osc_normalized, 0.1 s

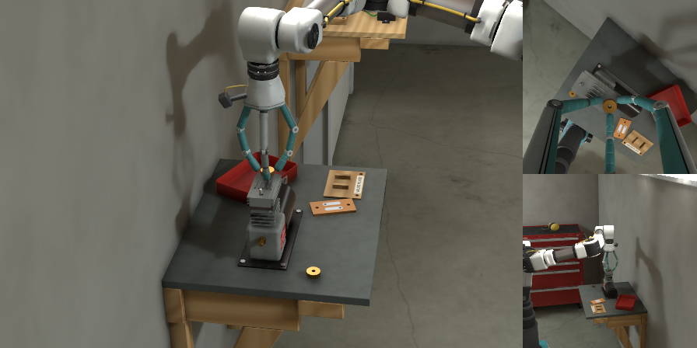R 628 -40 979, 0 0 -100, -4 -100 0, 34, tips 0 -23 199, 20 11 199, -20 12 199. Base. Camera 567 1456 1832, 4 -87 -50, -100 -3 -4

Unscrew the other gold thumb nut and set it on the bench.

[-0.005, 0.000, -0.001, 0.003, 0.002, 0.026, 0.64, 0.000, 0.000, 0.000, -0.011, -0.005, 0.000, 0.000, 0.000, 0.000, 0.000, 0.000, 0.000]
